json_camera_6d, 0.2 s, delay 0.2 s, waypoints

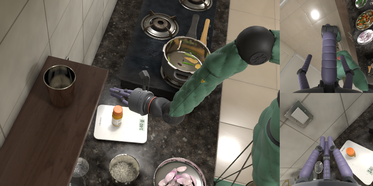R -91 -4 1253, -81 -28 51, 57 -61 55, 10. L 470 478 768, -11 59 80, -97 -23 4, 102. Camera 1297, 11 -59 -80
{"right": {"position": [-0.091, -0.004, 1.253], "rotation": [-0.160, -0.736, -0.658, 0.565, -0.614, 0.551], "gripper": 0.010}, "left": {"position": [0.470, 0.478, 0.768], "rotation": [-0.210, 0.776, -0.595, -0.972, -0.233, 0.039], "gripper": 0.102}}

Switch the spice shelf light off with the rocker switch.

{"right": {"position": [-0.179, -0.054, 1.205], "rotation": [-0.168, -0.735, -0.657, 0.535, -0.628, 0.565], "gripper": 0.000}, "left": {"position": [0.470, 0.478, 0.769], "rotation": [-0.209, 0.776, -0.596, -0.972, -0.233, 0.038], "gripper": 0.102}}
